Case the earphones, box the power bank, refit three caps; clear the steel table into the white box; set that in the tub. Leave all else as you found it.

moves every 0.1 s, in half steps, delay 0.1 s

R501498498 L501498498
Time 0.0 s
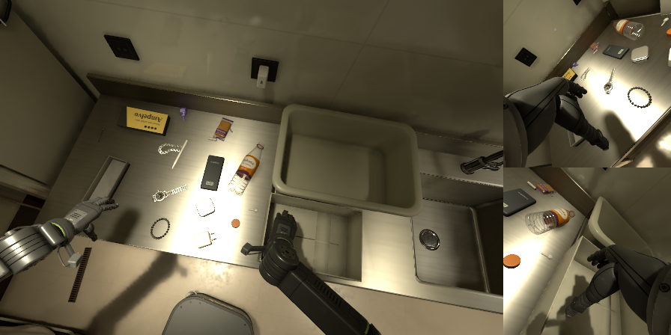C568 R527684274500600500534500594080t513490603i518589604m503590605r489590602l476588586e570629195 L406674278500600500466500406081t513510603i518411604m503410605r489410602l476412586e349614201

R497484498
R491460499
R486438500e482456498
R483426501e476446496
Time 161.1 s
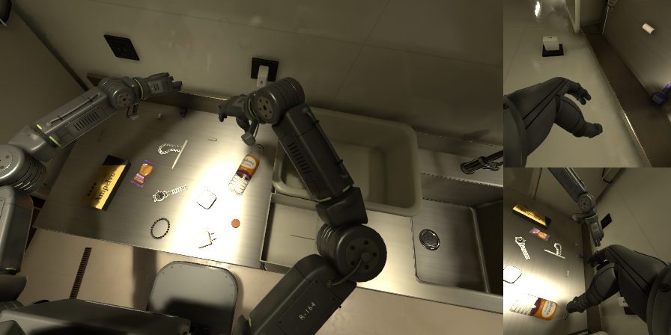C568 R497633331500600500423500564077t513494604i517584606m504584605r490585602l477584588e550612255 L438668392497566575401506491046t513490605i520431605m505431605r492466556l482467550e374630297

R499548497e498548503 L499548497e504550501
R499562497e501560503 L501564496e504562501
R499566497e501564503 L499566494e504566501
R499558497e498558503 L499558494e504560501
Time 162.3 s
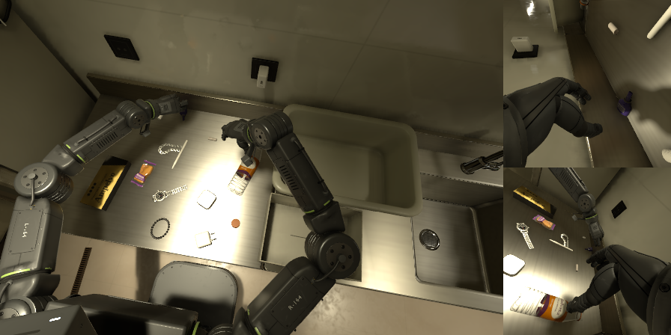C568 R497659331500600500423500564077t513494604i517584606m504584605r490585602l477584588e550636255 L438694392497566575401506491046t513490605i520431605m505431605r492466556l482467550e374654297

R499546497e496550502 L498546496e504552501
R499544497e495550504 L498542496e502552501
R499536497e494544506 L499534497e504546501
hold
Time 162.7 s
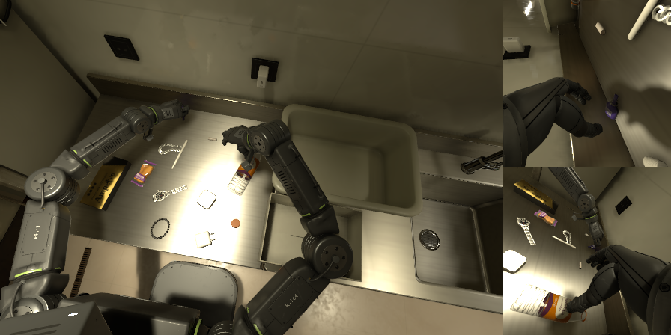C568 R497666331500600500423500564077t513494604i517584606m504584605r490585602l477584588e550644255 L438701392497566575401506491046t513490605i520431605m505431605r492466556l482467550e374662297

hold
hold
hold
hold
L504518498501498498500
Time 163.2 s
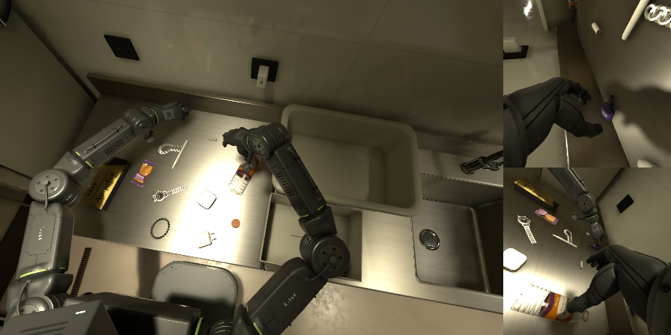C568 R497668331500600500423500564077t513494604i517584606m504584605r490585602l477584588e550648255 L438703392497566575401506491046t513490605i520431605m505431605r492466556l482467550e374666297

L509534501501496498500
L509544508501494498500
L506542516
L503536521
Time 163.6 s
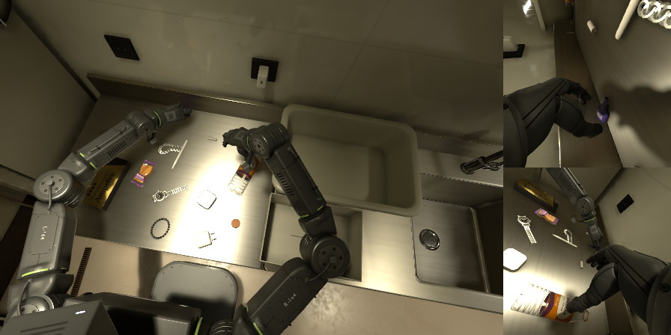C568 R497668331500600500423500564077t513494604i517584606m504584605r490585602l477584588e550648255 L439708393496566575401507488046t513490605i520431605m505431605r492466556l482467550e377669298

L499530523500498500500
L499520516
hold
hold
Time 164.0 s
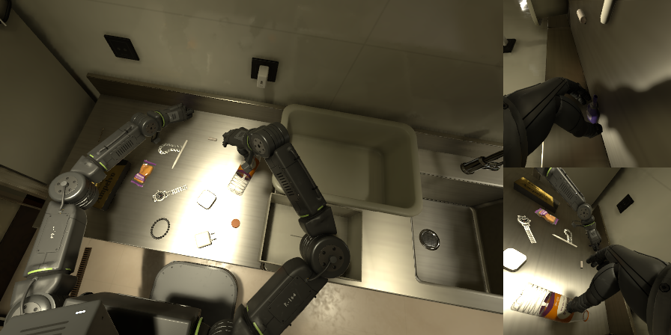C568 R497668331500600500423500564077t513494604i517584606m504584605r490585602l477584588e550648255 L439713397495566575401507488046t513490605i520431605m505431605r492466556l482467550e383673298

hold
hold
hold
Lt500495500i500505500m500505500
hold
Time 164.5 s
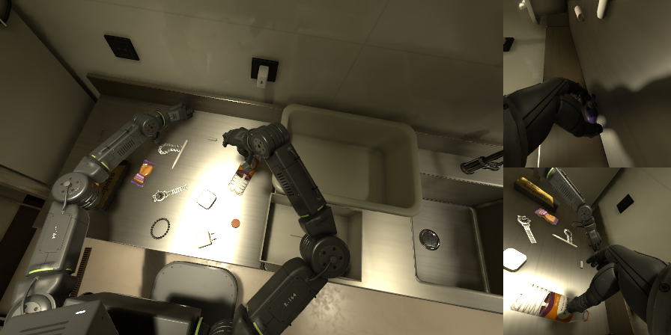C568 R497668331500600500423500564077t513494604i517584606m504584605r490585602l477584588e550648255 L439713397495566575401507487046t513490605i520431605m505431605r492466556l482467550e383673298

Li500505500m500505500
Lt500496500i500505500m500505500
Lt500496500i500505500m500505500
Lt500496500i500505500m500505500
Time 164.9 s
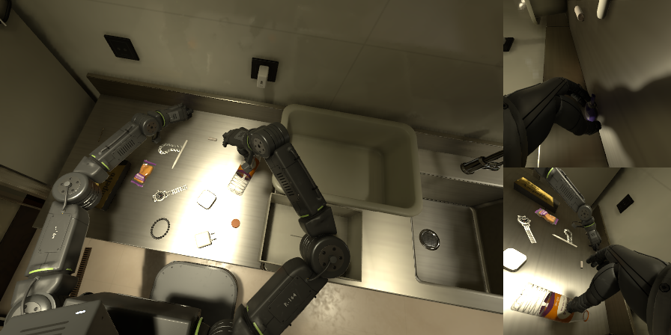C568 R497668331500600500423500564077t513494604i517584606m504584605r490585602l477584588e550648255 L439713397495566575401507487032t513484605i520439605m505439605r492466556l482467550e383673298

Lt500496500i500505500m500505500
Lt500496500i500504500m500505500
Lt499500500i500505500m500499500
Lt500495499i500501499m500501499r500500499l500500499
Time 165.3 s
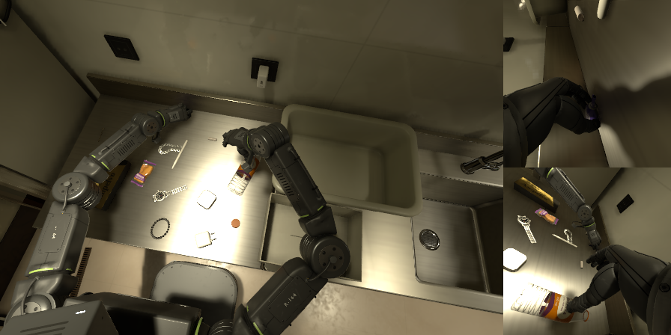C568 R497668331500600500423500564077t513494604i517584606m504584605r490585602l477584588e550648255 L439713397495566575401507487027t513482605i520442605m505443605r492466556l482467550e383673298

Lt501489498i500503499m500504499r500500498l500500498
Lt502484496i499505498m500506498r500500497
Lt501486497l501500498
Lt501486497i499507499m500507498r500500498l501500498
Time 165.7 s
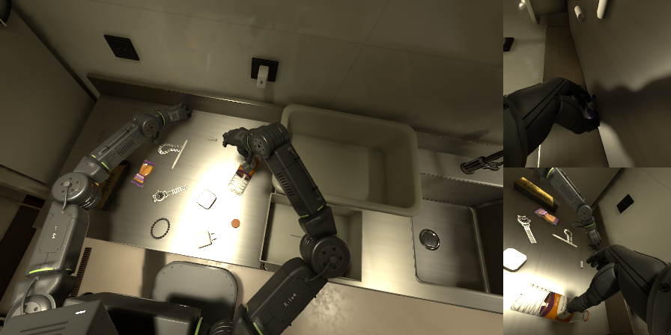C568 R497668331500600500423500564077t513494604i517584606m504584605r490585602l477584588e550648255 L439713397495566575401507487025t513480604i520442605m505443605r492466554l482467549e383673298

Lr500500498
Lr500500498l500500498
Lr500500498l500500498
hold
Lt502487497i499507498r500500498l500500498
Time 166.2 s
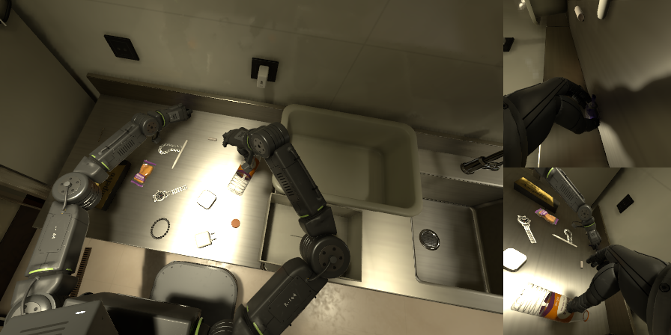C568 R497668331500600500423500564077t513494604i517584606m504584605r490585602l477584588e550648255 L439713397495566575401507487025t513480604i520443606m506443605r492467550l482467545e383673298

L498484489497500501500
L497458479490502501500
L500432457480504501500r500499498l500499499
L503418430466506501500e460430500
L507420406456508502500
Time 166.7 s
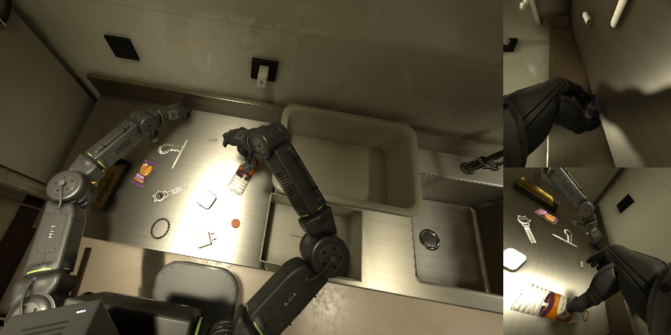C568 R497668331500600500423500564077t513494604i517584606m504584605r490585602l477584588e550648255 L439708395496569572401506488025t514480605i520443605m506443605r492466549l482467544e380670298

L509430388450508503500
L512442381447510503500
L515452376446510505500r499499499l500499499
L517462372445510504500e484462494
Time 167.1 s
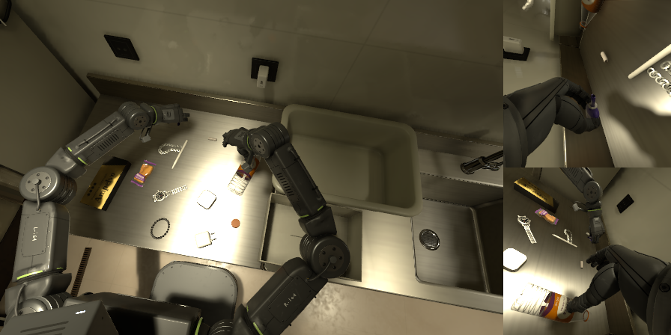C568 R497668331500600500423500564077t513494604i517584606m504584605r490585602l477584588e550648255 L441698378497585553400502491025t514480605i520443605m506443605r492466548l482466544e373659297

L519468371445510504500e489470495
L520476369445510504500e492474494
L520480369445510504500e495482497
L520486369445510504500e497490498
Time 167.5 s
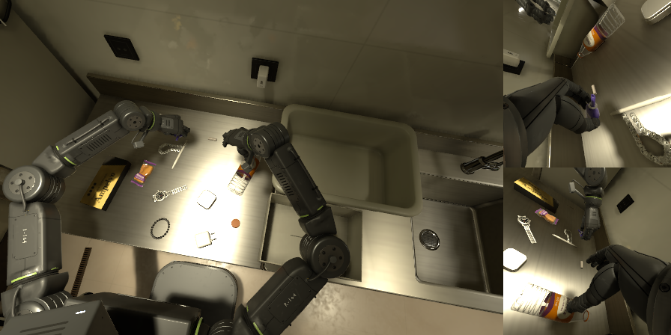C568 R497668331500600500423500564077t513494604i517584606m504584605r490585602l477584588e550648255 L445692355498597523400498497025t514480605i520443605m506443605r491465547l482465543e369652295

L521490370445510504500e498498499
L521496370445510504500e500504500
L521500370443510503500e502508501
L521506370443510503500
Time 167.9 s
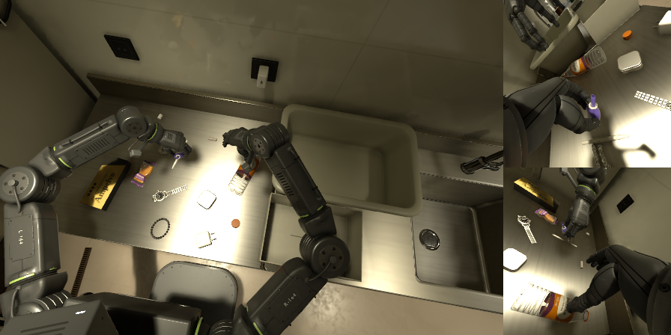C568 R497668331500600500423500564077t513494604i517584606m504584605r490585602l477584588e550648255 L448691334496600494400496503024t514480605i520443605m506444605r491465547l482465543e368652295

L523512371444510501500
L522520373446510502500
L522528373446510502500t500486497m499506498r500499500e504538505
L522544380445510504500e508550506
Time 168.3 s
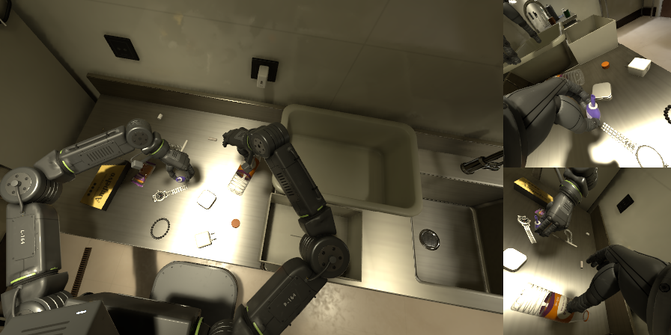C568 R497668331500600500423500564077t513494604i517584606m504584605r490585602l477584588e550648255 L451693315494595468400497509024t514480605i520443605m506444605r491465547l482465543e368655295

L520560391446510502500e514556507
L516574415453508502500
L510580445463506502500
L505572470476504501500t501489497i500506498m500505498
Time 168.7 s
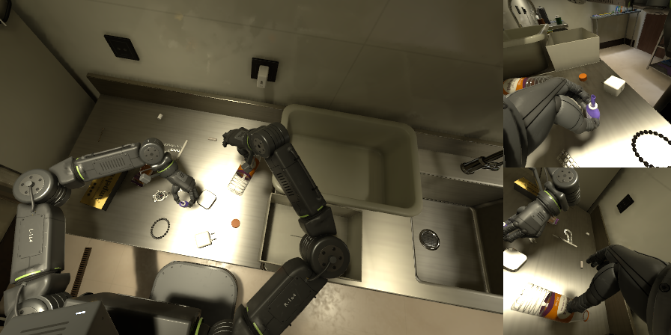C568 R497668331500600500423500564077t513494604i517584606m504584605r490585602l477584588e550648255 L455703296490580441401499516024t513480605i520443605m505444605r491464547l482465543e370665296

L502554487t501491498i500505499m500504498
L500534493
hold
hold
